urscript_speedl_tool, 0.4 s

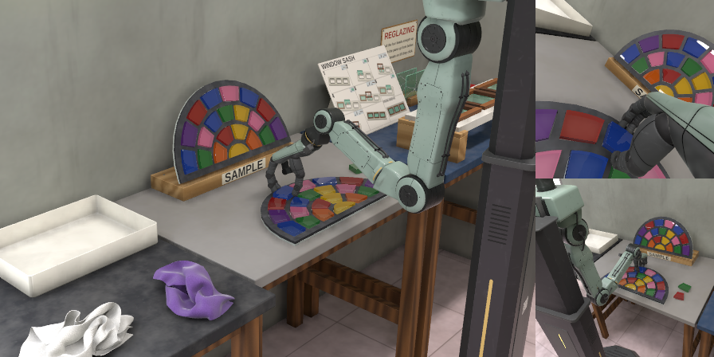R 59 893 2056, -1 100 0, -85 -1 52, 45, tips 20 24 148, 31 88 150, 9 88 150, -13 52 68. Base. Camera 927, 0 39 92, 100 -1 0

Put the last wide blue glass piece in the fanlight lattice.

speedl(in_tool([-0.001, -0.001, -0.066, 0.00, 0.00, 0.00]), a=5)
rq_move(129)
set_thumb([0.000, -0.020, 0.000])
set_index([0.000, 0.019, 0.000])
set_middle([0.001, 0.020, 0.001])
set_ring([0.000, 0.000, 0.006])
set_base([0.000, 0.000, 0.000])
